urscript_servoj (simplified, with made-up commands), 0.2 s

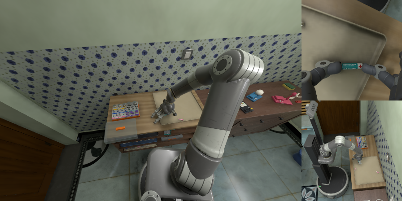R joints 23 37 32 123 -34 35 -102, 480 72 867, -6 11 -99, -49 86 12, 41, tips 0 -33 158, 30 111 168, 0 31 160, -30 110 168. Torso joints 788. Base. Camera 16 162 1651, 62 4 -78, 7 -100 0
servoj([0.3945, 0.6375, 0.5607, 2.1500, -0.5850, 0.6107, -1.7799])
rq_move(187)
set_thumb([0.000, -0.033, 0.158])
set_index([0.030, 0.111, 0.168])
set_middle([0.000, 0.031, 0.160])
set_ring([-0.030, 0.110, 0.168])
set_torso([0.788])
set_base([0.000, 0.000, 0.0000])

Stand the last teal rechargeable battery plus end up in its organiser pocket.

servoj([0.3804, 0.6199, 0.5322, 2.1660, -0.5374, 0.5723, -1.6610])
rq_move(212)
set_thumb([0.000, -0.031, 0.157])
set_index([0.030, 0.111, 0.167])
set_middle([0.000, 0.028, 0.158])
set_ring([-0.030, 0.111, 0.167])
set_base([0.000, 0.000, 0.0001])
